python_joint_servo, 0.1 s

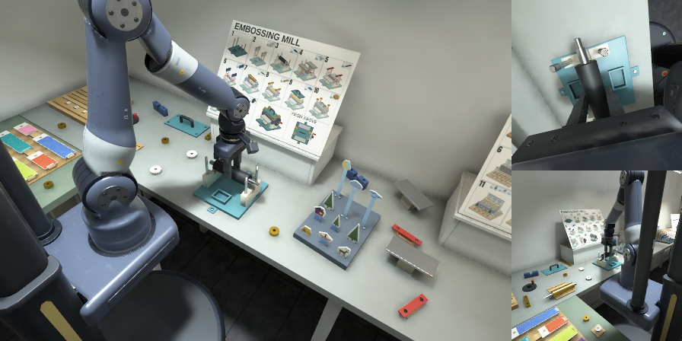R joints 23 21 112 0 47 68, 365 -128 73, 0 0 -100, -100 0 0, 34. Torso joints 454. Base. Camera -207 -533 702, 65 37 -66, 53 -84 5
arm.servo_j([0.396, 0.369, 1.948, -0.004, 0.821, 1.179])
arm.gripper.move(0.034)
torso.move(0.454)
base.move(0.000, 0.000, 0.000)

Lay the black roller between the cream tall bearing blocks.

arm.servo_j([0.392, 0.377, 1.952, -0.004, 0.810, 1.184])
arm.gripper.move(0.023)
